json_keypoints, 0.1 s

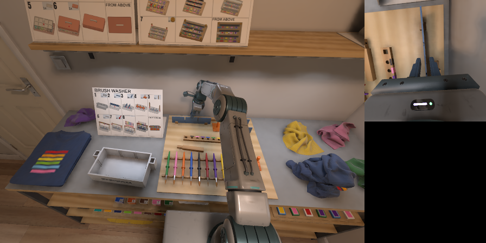R 758 124 85, 1 26 -97, 100 -1 0, 22. Base. Camera 5 154 801, 69 3 -72, 5 -100 0
{"arm": {"points": [756.9, 92.8, 201.1, 736.7, 124.0, 85.1, 778.8, 123.6, 85.2]}, "base": [0.0, 0.0, 0.000]}

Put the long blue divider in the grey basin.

{"arm": {"points": [755.9, 93.9, 177.9, 735.7, 125.0, 61.9, 777.8, 124.7, 62.1]}, "base": [0.2, 0.0, 0.000]}
